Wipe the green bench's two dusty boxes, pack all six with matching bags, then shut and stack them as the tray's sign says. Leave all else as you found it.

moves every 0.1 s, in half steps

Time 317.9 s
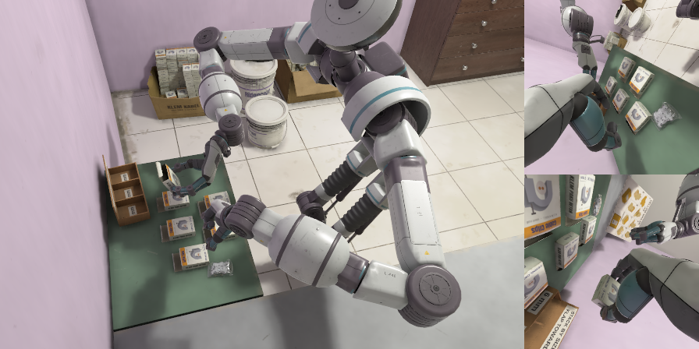C548 R438765479406517470530500405062t521515653i529598654m506598654e457741631 L466767431446583485516493402021t524470633i525413635m509445593e596726364

L453446519491496540500
L453446521491498540500e492502501
L453448521491498540500e490504502
Rt502514499 L453448521491498540500
L453450519489496541500
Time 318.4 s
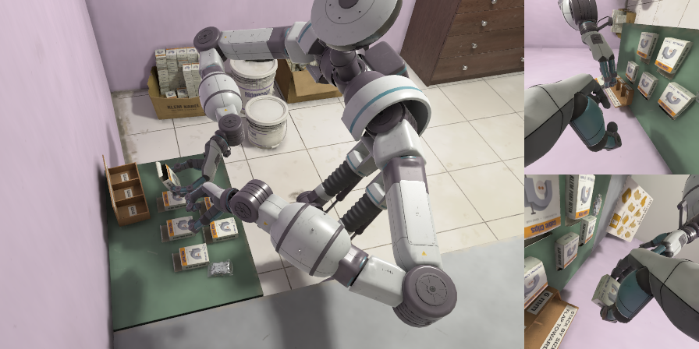C548 R438765479406517470530500405062t521515653i529598654m506598654e457741631 L452753436422558478522492403021t524470633i525413635m509445593e593728364

L451450521489496541500
L450452528491496538500
L452468546494498532500
L455486565496498521500
L465504576498498511500
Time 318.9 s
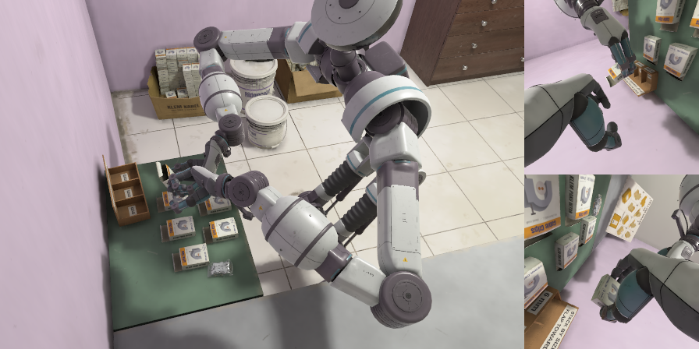C548 R438765479406517470530500405062t522515653i529598654m506598654e457741631 L440742446410533472526492404021t524470633i525413635m509445593e582740368

L474510570
L488508545498500502500
L497504517
hold
hold
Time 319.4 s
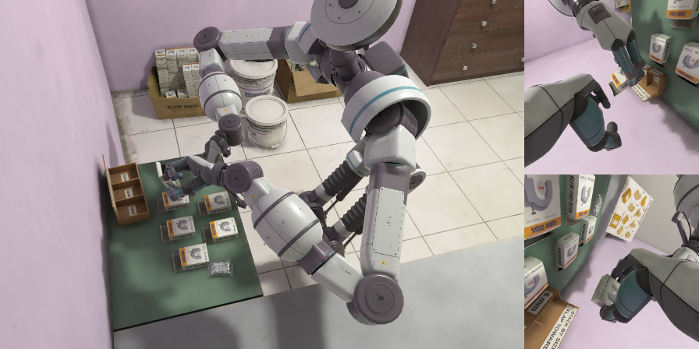C548 R438765479406517470530500405062t522515653i529598654m506598654e457741631 L437743455409530472527492404021t524470633i525413635m509445593e573748372

hold
hold
hold
L498500500
hold
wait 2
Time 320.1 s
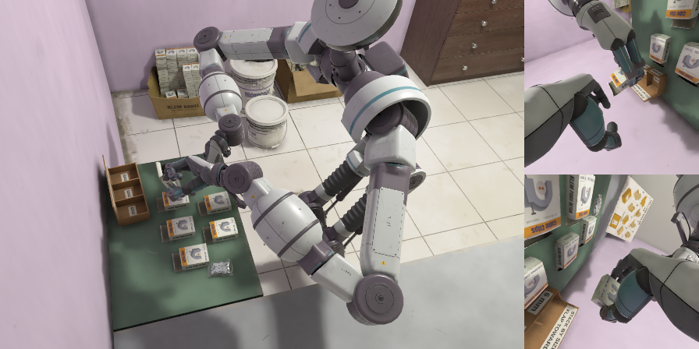C548 R438765479406517470530500405062t522515653i529598654m506598654e457741631 L436743455409530472527492404021t524470633i525413635m509445593e573748372

R493500526 L515520485507500482500t500504500i499497500
R487500549e521480555 L533542467512498465500t500507502i499493502
R483498562 L550560450517498450500t498509508i498491508
R486498556 L557570445519498439500t497510513i497491512
R492500534 L558576438522498435500t496509514i498495512
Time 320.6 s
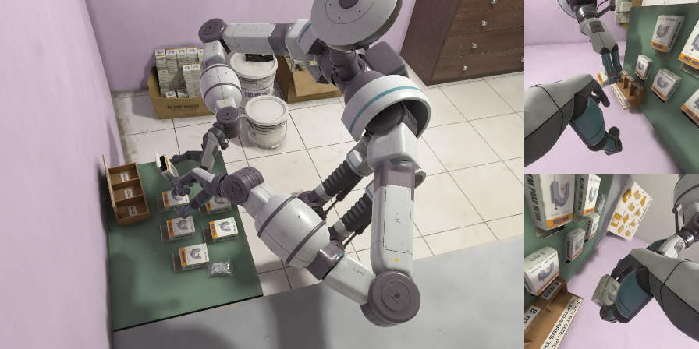C548 R435765490406517470530500405062t522515653i529598654m506598654e462737643 L446755447423559475526494404036t522480641i523403643m509445593e580738368

L557580436522498433500t496505509i499498507
L555582437524498432500t499501503i500497504
L555582435524498432500t500500501
R498500500 L555584437522498433500t501501500
L554582439520498435500t502499499
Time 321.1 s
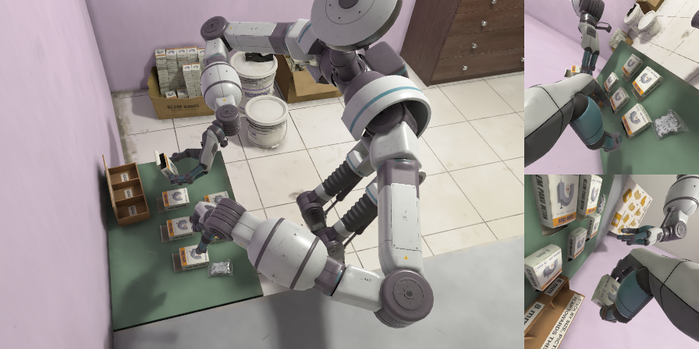C548 R435765491406517470530500405062t522515653i529598654m506598654e463737645 L462777432468594490525498403043t520485650i522398651m509445593e584734366

Rt500514499 L547574448518498442500t502501500
L535558459514498455500t501501500
L520534476507498472500
hold
hold
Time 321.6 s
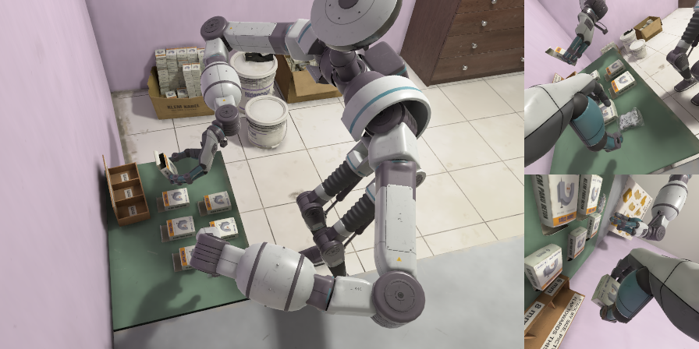C548 R435765491406517470530500405062t522515653i529598654m506598654e463737645 L471789423499600500526500404044t521486650i522398652m509445593e581737367

hold
hold
L509520506500516500500e492502501
L517538515500530500500
L517552515500530500500
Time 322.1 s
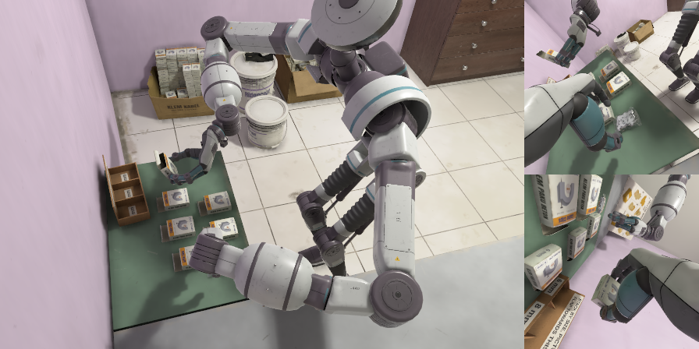C548 R435765491406517470530500405062t522515653i529598654m506598654e463737645 L473793425499600500517500401044t521486650i522398652m509445593e579738368

R500500500 L510556510500520500500
L505556505500510498500
L502550502i500502497
L500530500500500500500t501497495i500503495
L500512498t501497501i500503500
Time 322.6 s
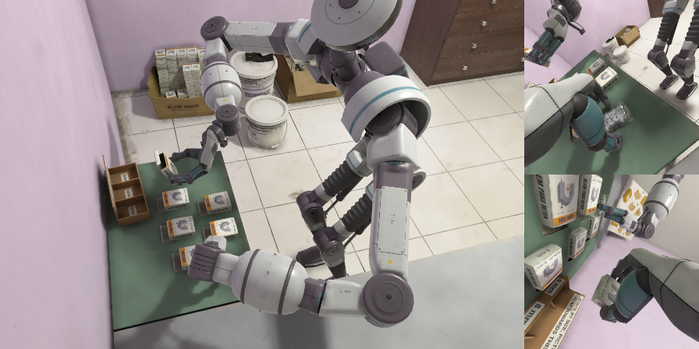C548 R435765491406517470530500405062t522515653i529598654m506598654e463737645 L474805426500600500507500400042t522485649i522400649m509445593e578743370

L500502500t500499499i500500498
L500502500t501497493i501503493
L500506500t501496490
L500508500t501496491i502504492
L500510500t501496492i502504493
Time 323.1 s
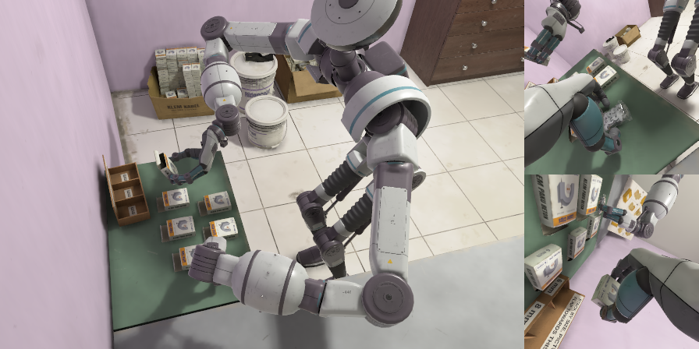C548 R435765491406517470530500405062t522515653i529598654m506598654e463737645 L474806426500600500507500400034t523479640i523405641m509445593e578744370

L500510500t500498499i500501500
L500512500t500496499i500503500m500500498
L500512500t500499497i500502498m500500501
L500512500t501497496i501503496m500500501
L500510500t501500500i500499500m500500501
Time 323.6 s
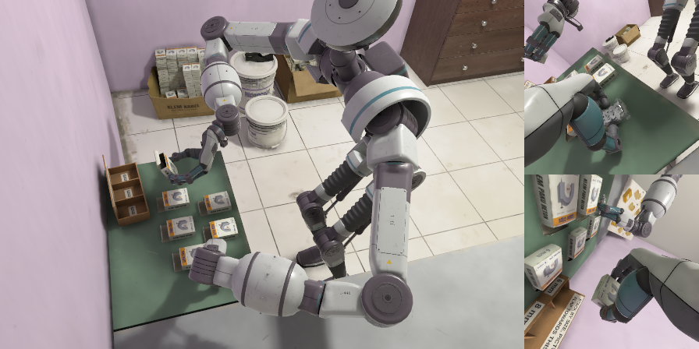C548 R435765491406517470530500405062t522515653i529598654m506598654e463737645 L474809426500600500507500400027t524475634i525409636m509445593e578745370

L500508500t501496498i501504498m500500497
Lt500500499i500504500m500501500
Lt500498498m500500501
Li500500501
L500504500t500496499i500503499m500500499
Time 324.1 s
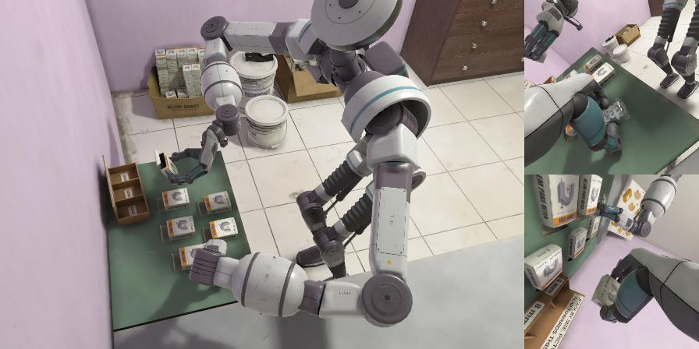C548 R435765492406517470530500405062t522515653i529598654m506598654e463737645 L474810426500600500507500400023t524473633i525412635m509446593e578745370

Lt500493499i501506498m500501496
Lt500492499i501507498
Rt499514499i500493500m500495500 Li501506499m500500496
Lt501495499i501505499m500500496
Lt501496499m500500496
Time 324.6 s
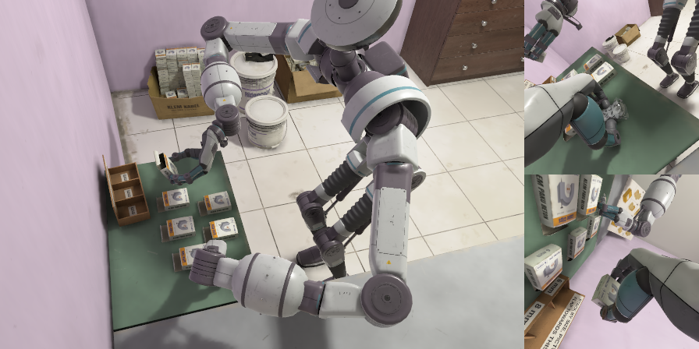C548 R435765491406517470530500405062t521516653i530598655m506598655e463737645 L474810426500600500507500400011t524465632i526420633m509446587e578746370

Lt500496499i500503500m500500496
Lt500498500m500500496
Li500501501m500500496
Lt500500501m500499497
Lm500499500
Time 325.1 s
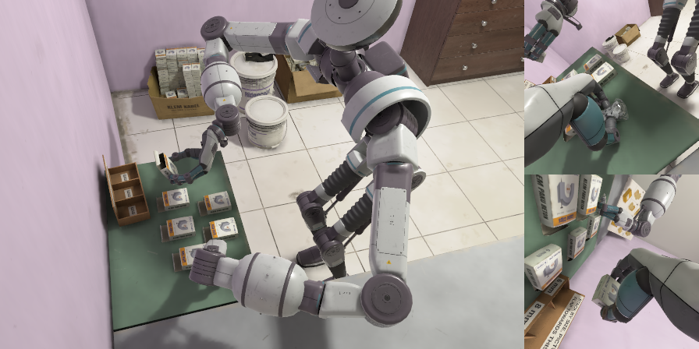C548 R435765492406517470530500405062t521516653i530598655m506598655e463737645 L474810426500600500507500400008t525462632i526421634m509446581e578745370

Li500500501m500499502
L502500498m500500504
Lm500500505
Lm500501504
Lm500500504
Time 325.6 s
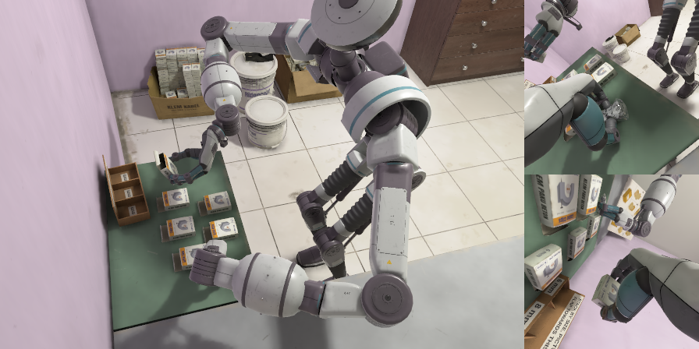C548 R435765492406517470530500405062t521516653i530598655m506598655e463737645 L474810426500600500507500400009t525463633i526421635m509446587e578745370

hold
Rt502514499i500492499 L500500500m500500502
L500490500t499500500m500500502
L500478500e499486494
L500470500
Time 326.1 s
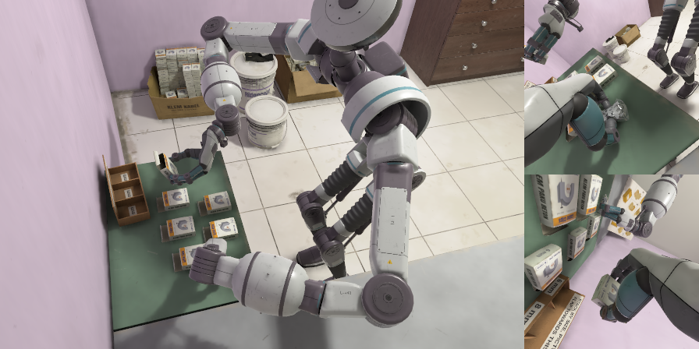C548 R435765491406517470530500405062t522516653i530598655m506598655e463737645 L474807426500600500507500400010t524463633i526421635m509446590e578744370

L500466500m500500501
L500456500
L500444500
L500438500
L500442500
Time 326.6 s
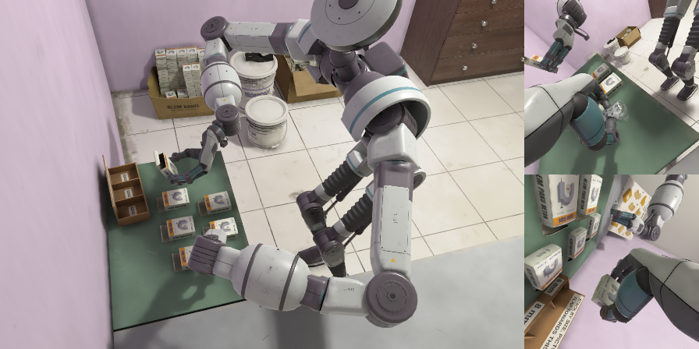C548 R435765491406517470530500405062t522516653i530598655m506598655e463737645 L474795426499600500507500400010t524463633i526421635m509446591e578740369

L500462500
hold
hold
hold
R506500478 L491484506498500511500
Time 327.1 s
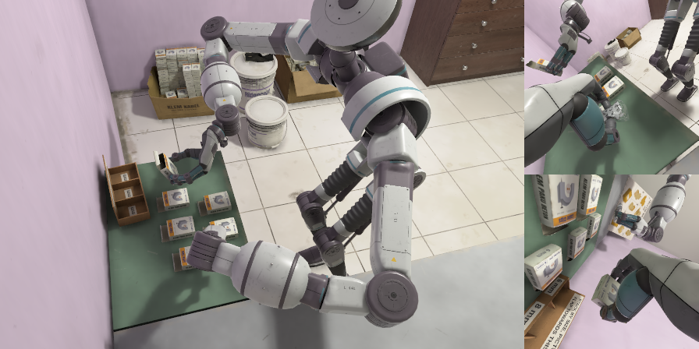C548 R435765491406517470530500405062t522516653i530598655m506598655e463737645 L474791426499600500507500400010t524463633i526421635m509446591e578739368

R510500457e475508456 L482466512494498523500
R514500446e471510442 L474450515492496532500
R513500453 L472448515493496536500
R511502471 L471446518493496538500
L471446520491496540500e529476491
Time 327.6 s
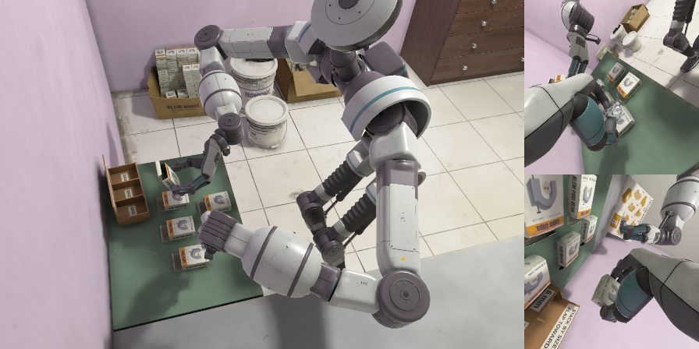C548 R438765481406517470530500405062t522516653i530598655m506598655e458740633 L466779430471595493511496401010t524463633i526421635m509446591e583735367

R500500500 L471444520491496540500
L469444520491498538500
L469448518493498538500
L469450518493496540500
L469450518491496540500
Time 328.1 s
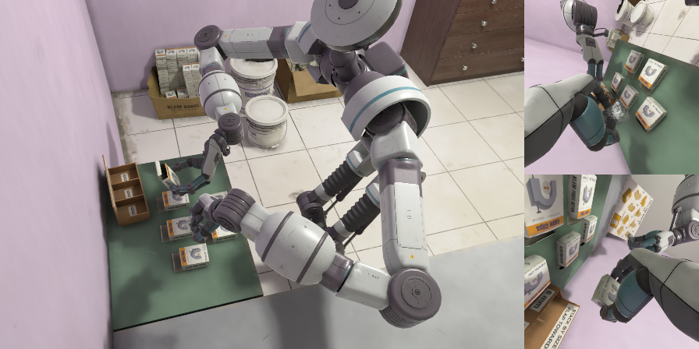C548 R438765481406517470530500405062t522516653i530598655m506598655e458740633 L458766434444582485516493402010t524463633i526421635m509446591e587732365

L469448518491496538500
L469448518491496538500
L469450518491498540500
R500500500 L469450518491498540500
L467450518491496540500
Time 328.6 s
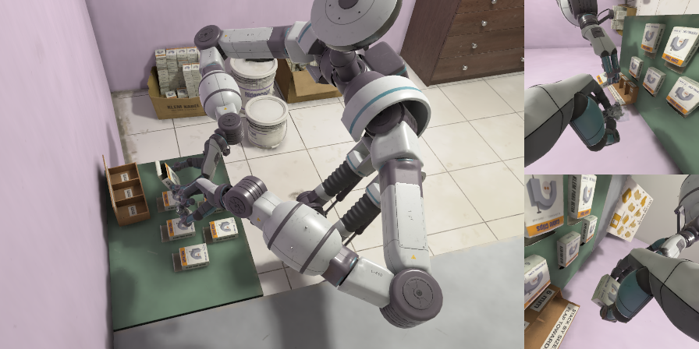C548 R438765481406517470530500405062t522516653i530598655m506598655e458740633 L448751438420555477522491403010t524463633i526421635m509446591e588733366

L465452521491496538500
L465456529493496536500
L464470547493498530500
L466486566496498521500
L469502575
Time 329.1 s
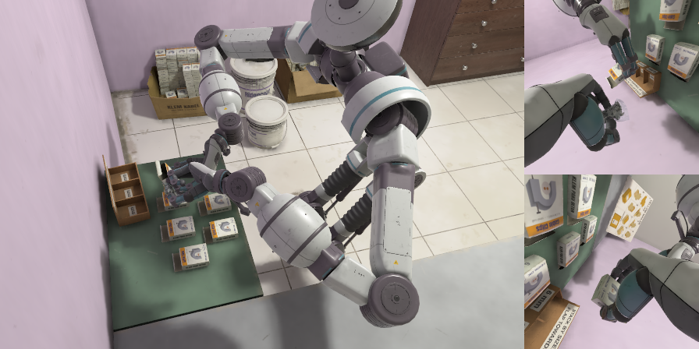C548 R438765481406517470530500405062t522516653i530598655m506598655e458740633 L438742450409532472527492404010t524463633i526421635m509446591e579744370

L476510568499500504500
L488508543
hold
hold
hold
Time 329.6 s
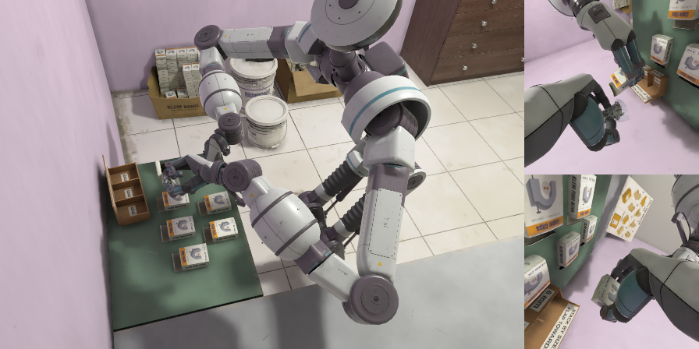C548 R438765481406517470530500405062t522516653i530598655m506598655e458740633 L436743457409531472527492404010t524463633i526421635m509446591e571751374

hold
hold
L494526513492502510500
L488548523485506517500
R500500500 L471546530485508519500
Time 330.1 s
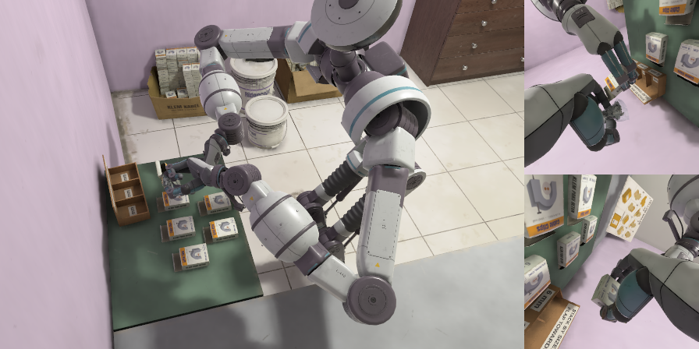C548 R438765481406517470530500405062t522516653i530598655m506598655e458740633 L434749460406522473525488404010t524463633i526421635m509446591e571756376

L456518525489506518500
L465500517491504518500
L485486507493502520500
L517468505498502521500
L536458516500502520500
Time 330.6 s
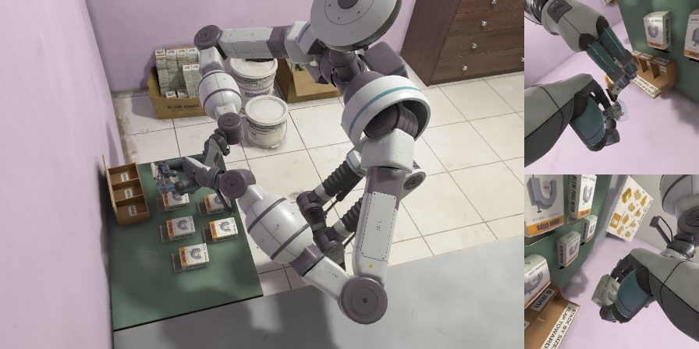C548 R437765481406517470530500405062t522516653i530598655m506598655e458740633 L430745463403505475524487404009t524463633i526421635m509446591e569763380

L522468541499500514500
L494490564498500509500
Rt499514499m500494498 L473510574
L472520566500500500500
L481522550501498496500
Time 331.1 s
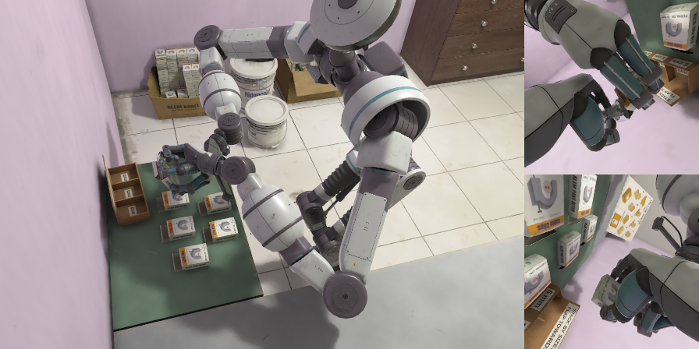C548 R437765481406517470530500405062t521515653i530598655m506598654e458740633 L428744478403500475525487404009t524463633i526421635m509446591e561774390

L493520536504498489500
L499522518515496483500
L501520504523492481500
L501514496518492486500
L502506498
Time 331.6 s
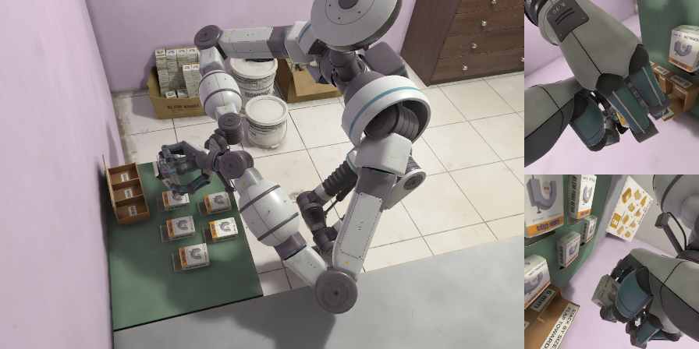C548 R438765481406517470530500405062t521515653i530598655m506598654e458740633 L427749481405515471528495404009t524463633i526421635m509446591e557779396

hold
hold
hold
hold
L503506493511496492500t501500500
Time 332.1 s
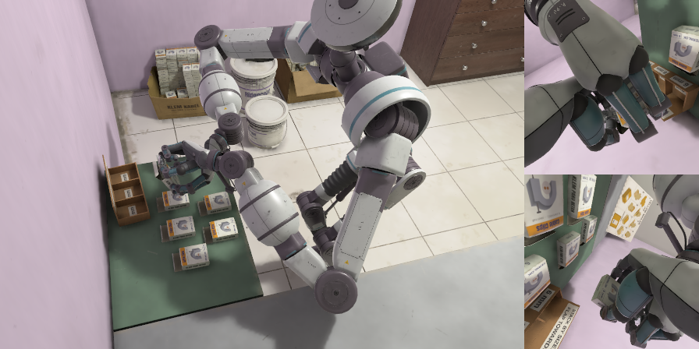C548 R438765481406517470530500405062t521515653i530598655m506598654e458740633 L428750481405515471529496404009t524463633i526421635m509446591e557780396

L504514489521494484500i500499500m500500501
L504514491520494486500t500504500i499495500m500500502
L504510497t500509501i499491500
Lt500511501i498488500
L502504502t499511504i498488504
